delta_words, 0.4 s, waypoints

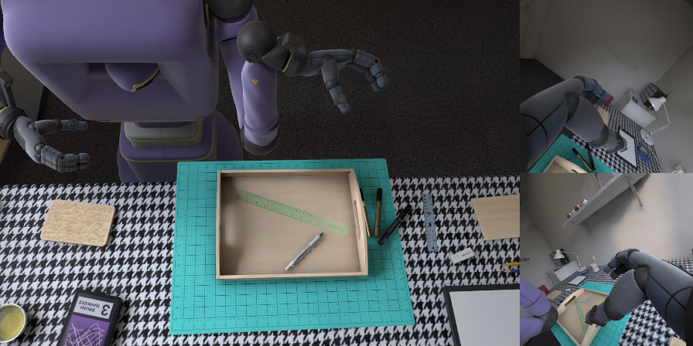R -315 675 341, 91 38 17, 25 -17 -95, 70, tips 17 -3 105, 26 83 107, 7 83 107. L 202 562 391, 59 28 -76, -78 -2 -62, 70, tips 17 3 105, 26 -83 107, 7 -83 107. Camera 1004, 4 92 39, 100 -4 0

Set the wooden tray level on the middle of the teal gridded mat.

R right 39 down 28 near 6 tipnear 12 ccw 8 tipleft 9 close 14t500507500i500495500m500495500 L right 15 down 47 near 11 tipaway 9 cw 5 tipleft 2 close 14t500493500i500505500m500505500
